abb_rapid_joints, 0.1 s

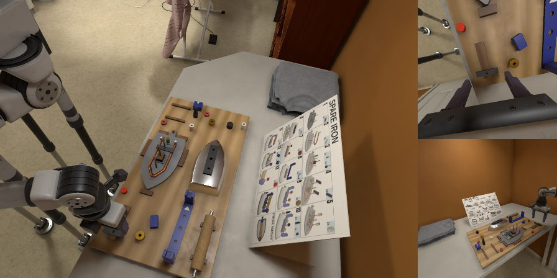R joints 103 94 -87 129 -85 89 -63, 532 -230 85, 1 0 -100, 100 -1 1, 74. Torso joints 598. Base. Camera 786 -374 752, -10 59 -80, 96 27 7
MoveAbsJ [103.4,94.3,-86.9,129.5,-84.9,89.2,-63.2], vmax, fine, tool0;
g_MoveTo 74.3;
Set_torso [598.3];
Set_base [0.0,0.0,0.0];

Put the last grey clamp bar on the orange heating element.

MoveAbsJ [103.6,94.1,-87.7,129.2,-85.8,88.8,-63.8], vmax, fine, tool0;
